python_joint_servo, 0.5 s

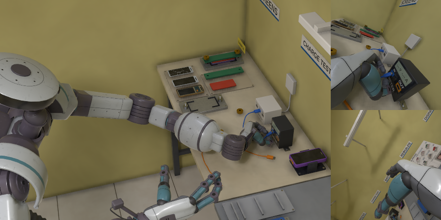R joints 46 56 16 130 -100 40 -90, 636 -288 502, 30 95 8, 95 -31 5, 119, tips 21 -14 152, 30 130 154, 6 130 155. L joints 81 34 -59 77 -8 -91 161, 956 389 16, 82 22 -52, 26 -96 0, 11, tips 24 -36 133, 26 -80 135, 9 -55 93. Torso joints 390. Base. Camera 668 -1231 1483, -7 78 -63, 100 3 -7
right.servo_j([0.797, 0.973, 0.285, 2.260, -1.739, 0.695, -1.567])
right.gripper.move(0.119)
right.move_thumb(0.021, -0.014, 0.152)
right.move_index(0.030, 0.130, 0.154)
right.move_middle(0.006, 0.130, 0.155)
left.servo_j([1.419, 0.588, -1.026, 1.346, -0.134, -1.587, 2.815])
left.gripper.move(0.011)
left.move_thumb(0.024, -0.036, 0.133)
left.move_index(0.026, -0.080, 0.135)
left.move_middle(0.009, -0.055, 0.093)
torso.move(0.390)
base.move(0.000, 0.000, 0.000)

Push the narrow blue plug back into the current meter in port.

left.gripper.move(0.000)
left.move_thumb(0.024, -0.043, 0.133)
left.move_index(0.027, -0.071, 0.136)
left.move_middle(0.009, -0.054, 0.093)
